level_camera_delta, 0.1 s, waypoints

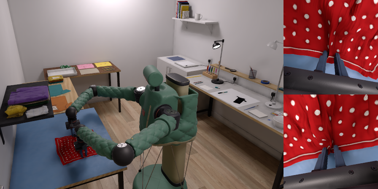R -563 1052 1595, 0 100 0, -91 0 -41, 18. L -421 1052 1327, 0 100 0, 85 0 52, 20. Base. Camera 1065, 0 40 92, 100 0 0

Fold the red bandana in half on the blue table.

R501504500500500499497 L501503500500500499495 B500500500
